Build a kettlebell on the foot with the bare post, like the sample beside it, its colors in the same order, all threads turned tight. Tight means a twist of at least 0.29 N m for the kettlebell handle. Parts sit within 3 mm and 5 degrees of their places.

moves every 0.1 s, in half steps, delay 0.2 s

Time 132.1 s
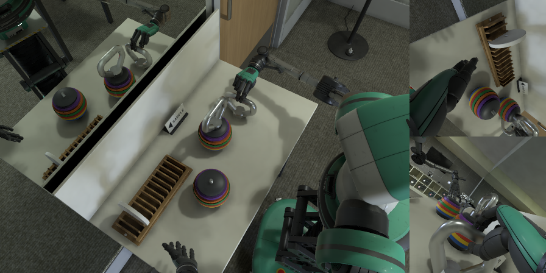C561 R526781452461567436465426443024t515527625i524567626m506566626r490540566l479539560e608754441 L472759312516512598541409505028t555396574i527357597m504350606r483356597l461380589e550753228

Rt502520493i499491497m500489495r500500497l500500498
Rt503532487i498485495m499483493l500500497
Rt504535485i498482494m499481492r500500497
R500494502r500500497l501501497
R502488500r500500497
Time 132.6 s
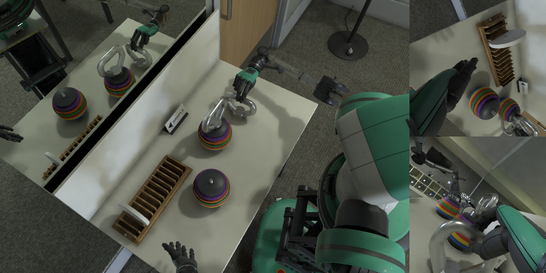C561 R526781452461567436465426443020t515530624i524565625m506565625r490540564l479539557e608755441 L472759312516512598541409505028t555396574i527357597m504350606r483356597l461380589e550753228

R504476497t504535484r500500497l501501498
R505462493r500500497l500500498
R510450488
R516442479i497485495m499484493r500501497l500500498e544492508
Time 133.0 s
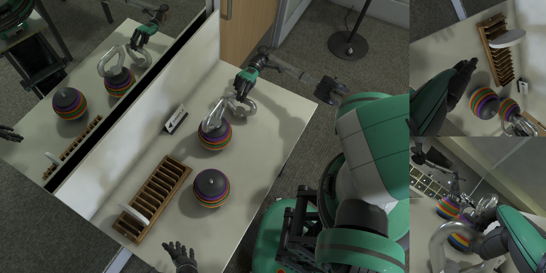C561 R527779452462567436465426443020t516528625i524563625m507563625r490540560l479540554e610754442 L472759312516512598540409505028t555396574i527357597m504350606r483356597l461380589e550753228

R524438467
R526436456500498500500
R526438444t504537483r499501499l500501499
R524436434500498500500
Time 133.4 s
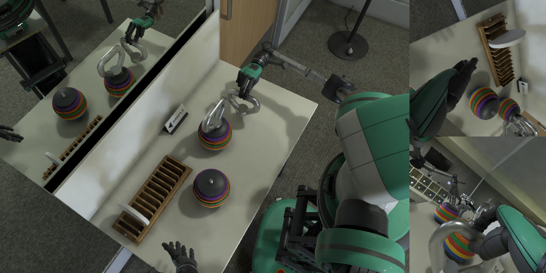C561 R529770448461567437465426443020t516528625i523563625m507563625r490541557l479540552e617754442 L472759312516512598541409505028t555396574i527357597m504350606r483356597l461380589e550753228

R518440423
R511442418r500502499l500501499e541502490
R502446414e529502490
R494448414e517502493
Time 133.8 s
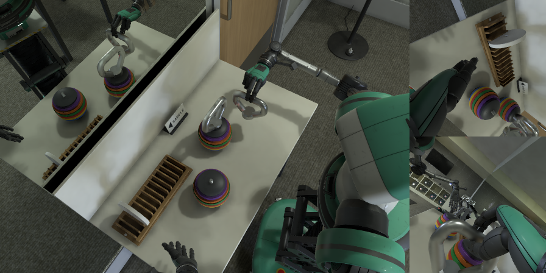C561 R534757433462568437465426442020t516529625i523564625m507563625r490542556l478541551e631754440 L472759312516512598541409505028t555396574i527357597m504350606r483356597l461380589e550753228

R483452414e503502495
R475458413e492502502
R465462415e481500506 L500500500
R460466418e471498510
